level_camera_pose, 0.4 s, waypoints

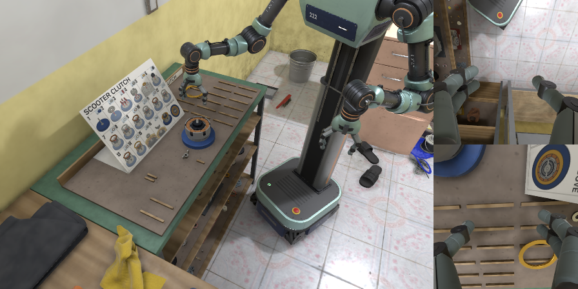R -115 843 1135, -1 100 0, -90 0 44, 92, tips 0 -55 145, 12 54 147, -12 54 147. L 426 781 752, -1 100 0, 91 1 -42, 78, tips 0 48 145, 12 -47 147, -12 -47 147. Base. Camera 940, -1 71 70, 100 1 0
R471711534499600500410500544092t500500500i500500500m500500500 L607695438499600500591501458078t500500500i500500500m500500500 B500500500

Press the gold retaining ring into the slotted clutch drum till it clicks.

R467721573500600500410500544093 L607695438499600500591501458079i500499500m500499500
